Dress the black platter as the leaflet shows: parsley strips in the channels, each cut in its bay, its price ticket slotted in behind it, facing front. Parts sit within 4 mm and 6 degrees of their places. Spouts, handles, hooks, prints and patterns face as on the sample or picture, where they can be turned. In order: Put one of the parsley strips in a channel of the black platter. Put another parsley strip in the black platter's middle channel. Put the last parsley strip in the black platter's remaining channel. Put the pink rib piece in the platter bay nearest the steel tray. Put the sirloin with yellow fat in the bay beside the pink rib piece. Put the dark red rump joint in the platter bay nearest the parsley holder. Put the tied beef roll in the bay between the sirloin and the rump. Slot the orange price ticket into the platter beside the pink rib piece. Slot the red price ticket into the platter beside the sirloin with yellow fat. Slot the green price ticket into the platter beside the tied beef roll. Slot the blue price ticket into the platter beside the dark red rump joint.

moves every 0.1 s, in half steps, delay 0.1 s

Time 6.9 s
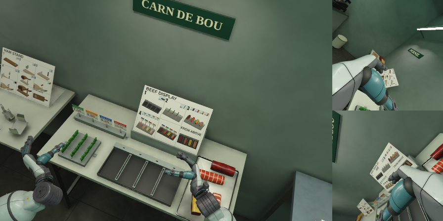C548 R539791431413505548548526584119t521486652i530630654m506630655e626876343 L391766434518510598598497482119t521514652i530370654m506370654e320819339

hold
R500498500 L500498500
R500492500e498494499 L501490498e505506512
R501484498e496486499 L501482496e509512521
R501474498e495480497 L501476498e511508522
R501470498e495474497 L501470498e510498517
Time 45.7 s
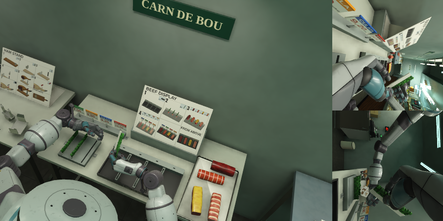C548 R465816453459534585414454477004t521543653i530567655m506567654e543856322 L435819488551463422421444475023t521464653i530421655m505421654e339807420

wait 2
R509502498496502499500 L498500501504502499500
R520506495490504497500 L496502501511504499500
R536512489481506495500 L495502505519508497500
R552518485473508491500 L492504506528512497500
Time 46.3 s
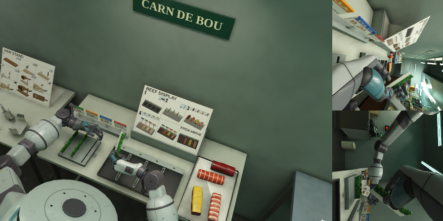C548 R468817452461539584413454481004t521543653i530567655m506567654e547855321 L434820488549467419420446474023t521464653i530421655m505421654e341807422

R563522482468508487500e550478493 L492504506532514496500
R565522480466510487500 L490506506534514497500
R565524482466510489500 L490508506536514495500
R565524482466510489500 L488506505536514495500
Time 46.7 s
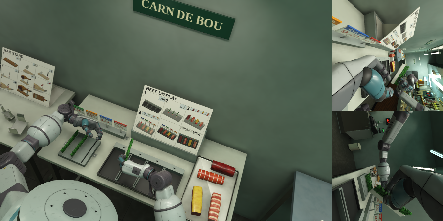C548 R481822448471560575409459497004t521543653i530567655m506567654e557850319 L432822489540486410416455470023t521464653i530421655m505421654e346806426

R565524482466510487500 L488506505536514495500
R567522483464510486500 L488504505536514495500
R567524483464510486500e543470509 L489504503534514497500
R566524485466510489500 L491504504534514497500
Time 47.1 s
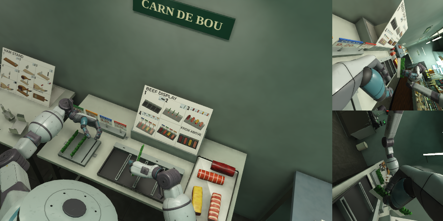C548 R496828443482579559406468513004t521543653i530567655m506567654e568843320 L429824490531509405411466468023t521464653i530421655m505421654e348804429

R564526484466510489500 L489506503536516495500
R564526484464510486500 L489506501536516495500
R562526484464510486500 L489504501536514495500e491482504
R560528485468510487500 L489504503535514495500e487482503
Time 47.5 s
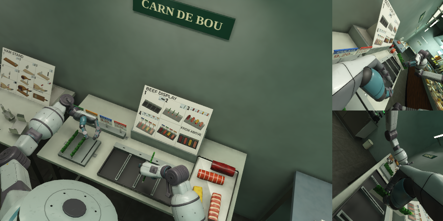C548 R510835439492592538405481527004t521543653i530567655m506567654e576837322 L426826490521532408407478471023t521464653i530421655m505421654e347801430

R551532489473508491500 L487504503534514497500e485486500
R538540490479506492500 L488508499534514497500e485492496
R524538496487504494500 L487504501536514495500
R511540497 L487506501536514495500
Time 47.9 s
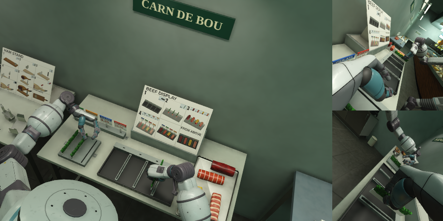C548 R520842435500598522406492534004t521543653i530567655m506567654e579834322 L423828491514554417404488476023t521464653i530421655m505421654e344799430

R502536499 L488508499535512495500
R500522500 L488506499535512495500
Rm500497499 L488504499534514497500
R498504499 L488506499534514497500
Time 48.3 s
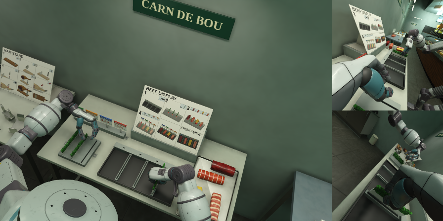C548 R521848435500598520406493534004t521543653i530567655m506567654e578835320 L420831492509573433401497483023t521464653i530421655m505421654e339797427

L488508499535514495500
L486508498536514495500
L486508496536514495500
L486508496535514495500
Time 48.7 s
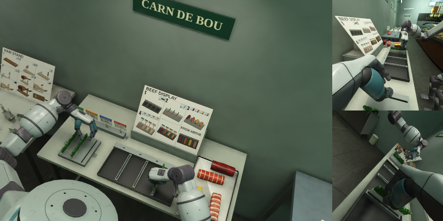C548 R520849435500598520406493534004t521543653i530567655m506567655e578835320 L418833493506588453400503494023t521464653i530421655m505421654e333796423

L486510496535514495500
L486510498535514495500e462482473
L486508498535514495500
L486510496534514497500
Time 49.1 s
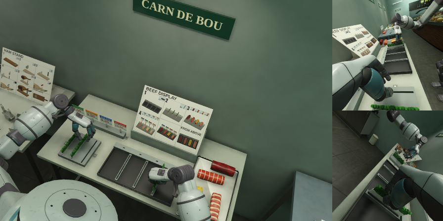C548 R520849435500598520406493534004t521543653i530567655m506567655e578835320 L415835493506597476400507505023t521464653i530421655m505421654e325792417

L486512496535512495500
L484510498535512495500
L485512496535514495500
L485512496536514495500
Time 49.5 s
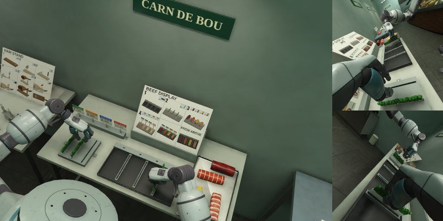C548 R520849435500598520406493534004t521543653i530567655m506567655e578835320 L412838494508600501402508517023t521464653i530421655m505421654e317789410

L485514496536514495500
L484512498535514495500
L484514498535514495500
L486514498534514497500
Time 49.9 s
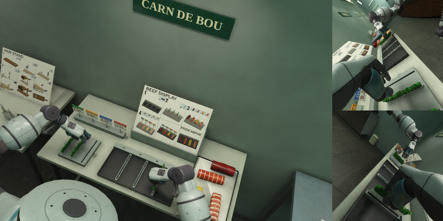C548 R520848435500598520406493534004t521543653i530567655m506567655e578835320 L409840494513596525404505528023t521464653i530421655m505421654e309784403

L488512499530512496500
L488510499526510497500
L492508498519508497500
L494504498513504499500
